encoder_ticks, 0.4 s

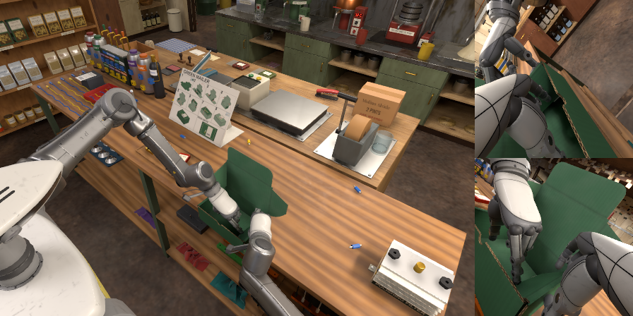R joints 43 54 -73 118 -4 -42 79, 611 -86 78, 33 26 -91, 80 44 41, 30, tips 14 18 122, 16 82 124, 6 47 80, -11 43 71. L joints 94 42 -127 101 4 2 65, 592 24 44, 23 1 -97, 4 100 2, 74, tips 9 10 133, 16 -112 134, 7 -47 80, -11 -44 72. Torso joints 764. Base. Camera 101 -423 935, 58 48 -65, 64 -77 0
2534,2659,1222,3395,2005,1567,2943,30,14,18,122,16,82,124,6,47,80,-11,43,71,3113,2528,604,3198,2090,2072,2782,74,9,10,133,16,-112,134,7,-47,80,-11,-44,72,764,0,0,2048

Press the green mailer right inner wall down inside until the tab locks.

2487,2595,1264,3411,1944,1373,3032,30,14,19,122,16,83,124,6,47,80,-11,43,71,3042,2531,661,3175,2077,2071,2756,73,8,9,133,16,-114,134,7,-47,80,-11,-44,72,764,0,0,2048
